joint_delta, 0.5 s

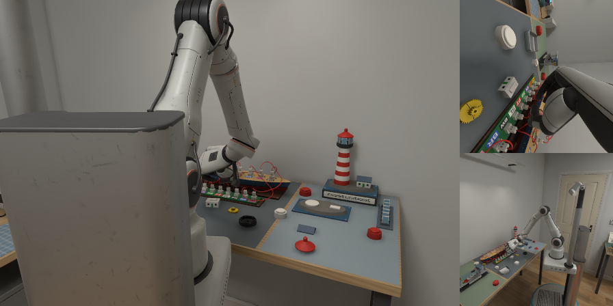R joints 17 24 125 -68 -51 -6, 649 -9 75, 69 -9 -72, 14 99 2, 5, tips 25 47 155, 25 86 157, 9 62 106, -14 57 94, -31 55 85. Torso joints 554. Base. Camera -491 -192 534, 95 11 -29, 11 -99 -2

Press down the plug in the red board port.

R496526475505502496501t500499500i500500500m499500500r500500499l501500501 B500500500
